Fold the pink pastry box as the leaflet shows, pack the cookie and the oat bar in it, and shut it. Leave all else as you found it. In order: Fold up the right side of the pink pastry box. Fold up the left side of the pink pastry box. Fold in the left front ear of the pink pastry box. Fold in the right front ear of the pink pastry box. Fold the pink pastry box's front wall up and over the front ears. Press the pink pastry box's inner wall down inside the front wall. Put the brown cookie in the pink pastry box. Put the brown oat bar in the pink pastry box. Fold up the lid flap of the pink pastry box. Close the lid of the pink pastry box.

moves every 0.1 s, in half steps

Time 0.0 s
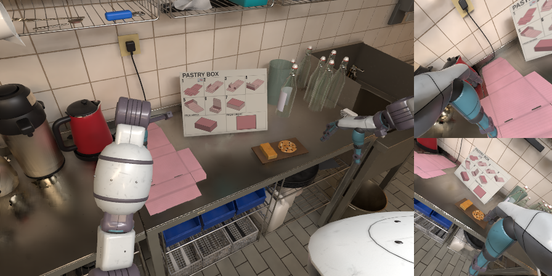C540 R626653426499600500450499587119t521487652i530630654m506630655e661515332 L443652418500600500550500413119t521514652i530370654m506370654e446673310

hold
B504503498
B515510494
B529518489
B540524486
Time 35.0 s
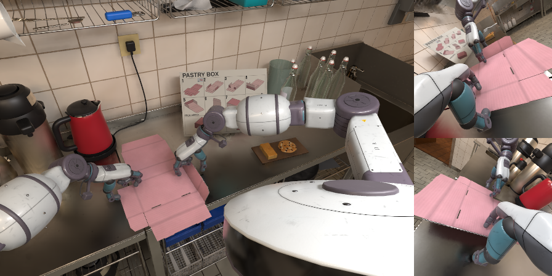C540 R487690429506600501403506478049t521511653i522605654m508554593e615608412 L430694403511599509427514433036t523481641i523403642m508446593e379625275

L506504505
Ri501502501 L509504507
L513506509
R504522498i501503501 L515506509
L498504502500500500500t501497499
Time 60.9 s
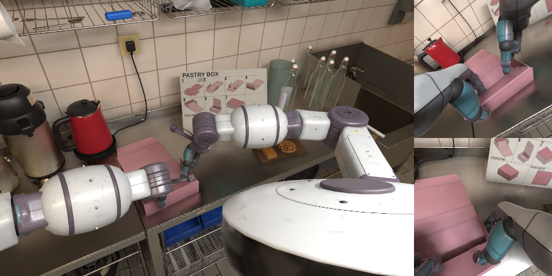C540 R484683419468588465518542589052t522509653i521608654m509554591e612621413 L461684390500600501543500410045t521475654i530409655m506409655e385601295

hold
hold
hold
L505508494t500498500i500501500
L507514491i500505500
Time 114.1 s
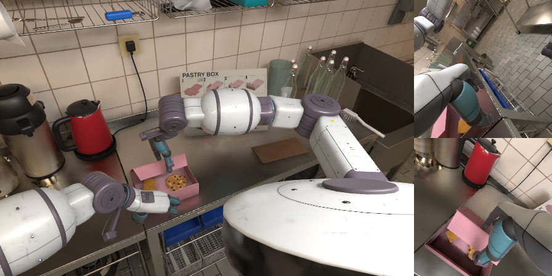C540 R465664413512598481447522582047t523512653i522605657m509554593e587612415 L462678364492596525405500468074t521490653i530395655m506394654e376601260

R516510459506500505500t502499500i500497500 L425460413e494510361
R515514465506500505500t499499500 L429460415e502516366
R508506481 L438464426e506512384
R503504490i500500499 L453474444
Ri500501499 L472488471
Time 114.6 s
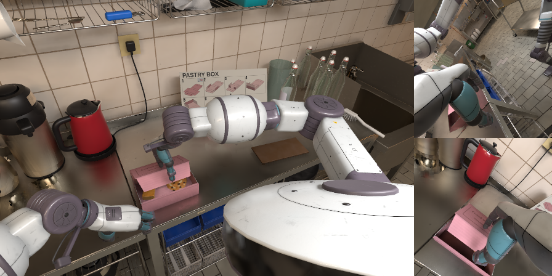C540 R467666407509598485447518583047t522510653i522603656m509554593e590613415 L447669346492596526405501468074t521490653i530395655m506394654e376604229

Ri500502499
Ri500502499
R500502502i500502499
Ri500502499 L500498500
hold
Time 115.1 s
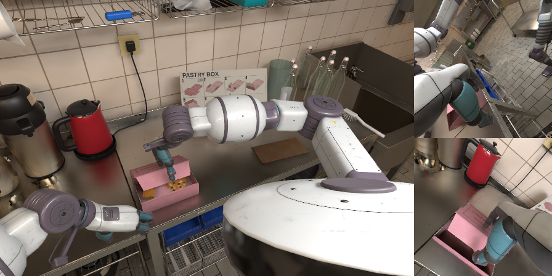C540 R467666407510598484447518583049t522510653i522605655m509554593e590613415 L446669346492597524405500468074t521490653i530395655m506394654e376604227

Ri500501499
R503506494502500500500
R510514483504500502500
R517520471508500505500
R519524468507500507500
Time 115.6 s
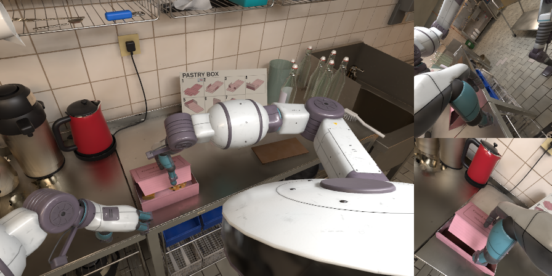C540 R469669403508599488446514583049t522510653i522606654m509554593e591615415 L446669346492597524405500468074t521490653i530395655m506394654e376604227

R517524469508500505500i500499501
R517522471
R515520471e508504501
R515518471
R515516471
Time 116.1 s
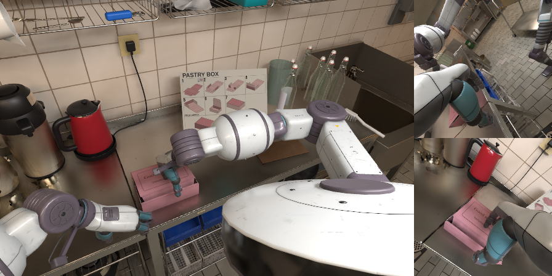C540 R473674396506599491446511584049t522510653i521605655m509554593e594617415 L446669346492597524405500468074t521490653i530395655m506394654e376604227

R514516473
R512514477
R510510483
R505504488
R503502494
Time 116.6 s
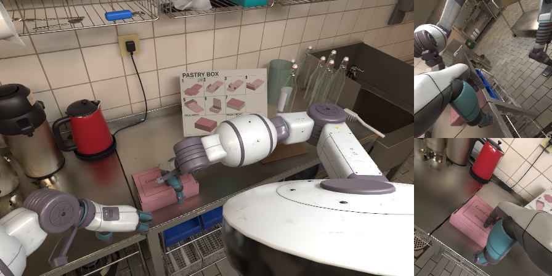C540 R475676391506599491446511584049t522510653i521605655m509554593e595619415 L446669346492597524405500468074t521490653i530395655m506394654e376604227

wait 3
R500502500
R500504500
hold
R502504498
hold
R502504496
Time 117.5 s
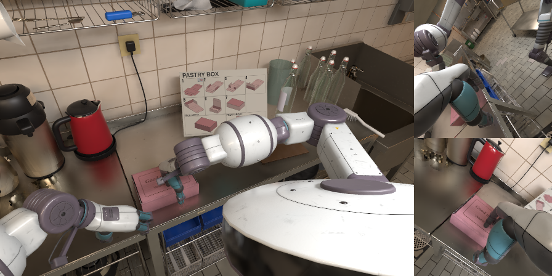C540 R476676391506599491446511584049t522510653i521606655m509554593e595619415 L446669346492597524405500468074t521490653i530395655m506394654e376604227

R503504494
R505504494498500500500
R503504494i500498500
R503504494
Ri500497500
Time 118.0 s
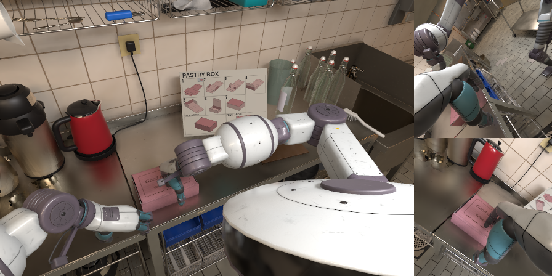C540 R476676390506599491446511584050t522510653i521607655m509554593e595620415 L446669346492597524405500468074t521490653i530395655m506394654e376604227

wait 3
Ri501497500
hold
Ri501497500
R500504500
hold
Ri500498500
hold
hold
R502504498
hold
Ri500499501
hold
hold
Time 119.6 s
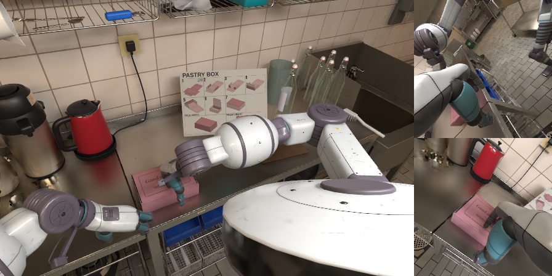C540 R476676390506599491446511583048t522510653i521605655m509554593e596620415 L446669346492597524405500468074t521490653i530395655m506394654e376604227

R500506500
R500500500500500500500
R500498500
R500494500498500498500i501500500
R497488506i500501500
R493484511
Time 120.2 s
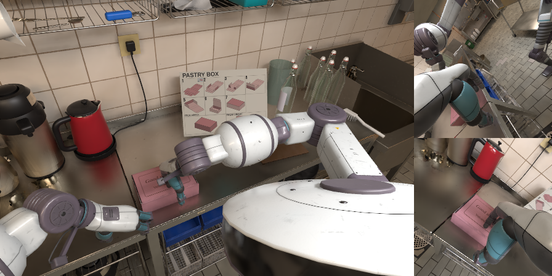C540 R476675390506599491446511583048t522510653i522604655m509554593e595619415 L446669346492597524405500468074t521490653i530395655m506394654e376604227

R490484519
R488488523
R490492517
hold
hold
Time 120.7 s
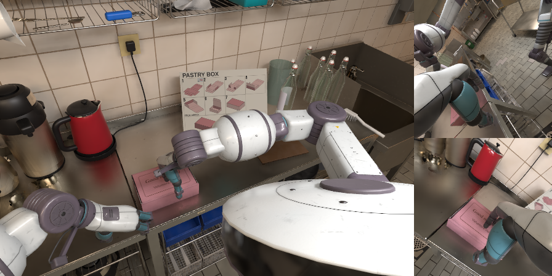C540 R474673394506599490446512583048t522510653i521605655m509554593e595618415 L446669346492597524405500468074t521490653i530395655m506394654e376604227

hold
hold
R504464500t500498500i500503500
R516428503t500494500i500507500e516458501
R548416506t500491500i500510500e547450496
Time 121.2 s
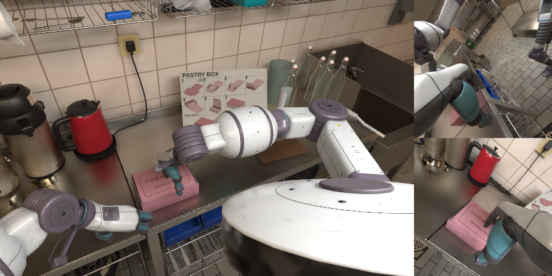C540 R475666394506599490446511583052t522508653i521608655m509554593e596615415 L446669346492597524405500468074t521490653i530395655m506394654e376604227

R583432509t500490500i500510500e587464492
R605442513e608470483
R613448516e618478478
R611448516e619474470
R609452514
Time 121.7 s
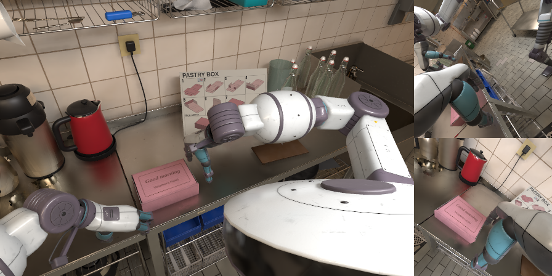C540 R496652397505599491446511583067t522498653i521618655m509554593e622607411 L446669346492597525405500468074t521490653i530395655m506394654e376604227

R599452513
R587460510
R556474507
hold
hold
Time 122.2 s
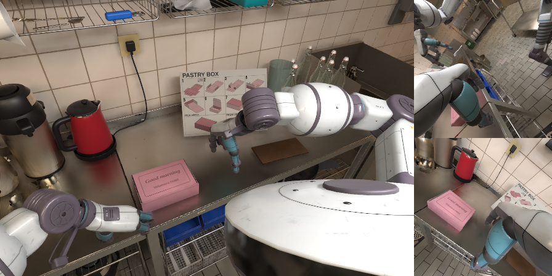C540 R517642399505599491446511583067t521498653i521618655m509554593e640605403 L447669346492597525405500468074t521490653i530395655m506394654e376604227

hold
hold
R502500500
hold
hold
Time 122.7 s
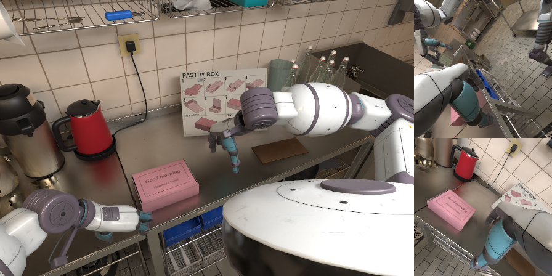C540 R516643399506599491446511583067t521498653i521618655m509554593e640605404 L446669346492597524405500468074t521490653i530395655m506394654e376604227

hold
hold
hold
hold
hold
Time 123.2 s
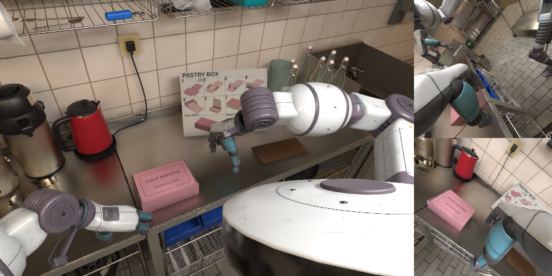C540 R516643399506599490446511583067t521498653i521618655m509554593e640605404 L446669346492597524405500468074t521490653i530395655m506394654e376604227

hold
hold
hold
hold
hold
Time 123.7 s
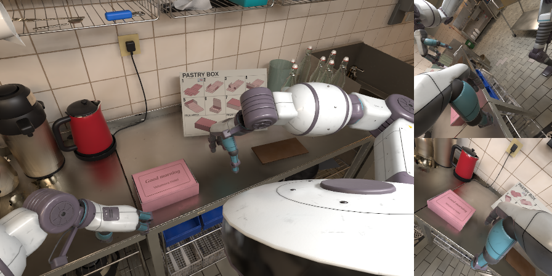C540 R516643399506599490446511583067t521498653i521618655m509554593e640605404 L446669346492597524405500468074t521490653i530395655m506394654e376604227

done
